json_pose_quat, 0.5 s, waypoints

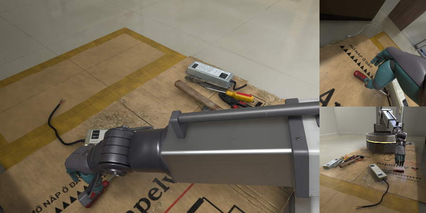R 683 323 94, 5 1 -100, 98 20 5, 51, tips 15 15 122, 21 80 123, 4 81 123, -13 80 119, -28 82 106. Camera 325 434 655, 51 -53 -68, -72 -69 0
{"arm": {"position": [0.683, 0.323, 0.094], "rotation": [0.017, 0.632, 0.775, 0.019], "gripper": 0.051, "thumb": [0.015, 0.015, 0.122], "index": [0.021, 0.080, 0.123], "middle": [0.004, 0.081, 0.123], "ring": [-0.013, 0.080, 0.119], "little": [-0.028, 0.082, 0.106]}}

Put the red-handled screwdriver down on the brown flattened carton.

{"arm": {"position": [0.678, 0.322, 0.036], "rotation": [0.056, 0.633, 0.769, 0.068], "gripper": 0.027, "thumb": [0.016, 0.026, 0.120], "index": [0.021, 0.075, 0.122], "middle": [0.004, 0.076, 0.122], "ring": [-0.013, 0.078, 0.119], "little": [-0.028, 0.081, 0.106]}}
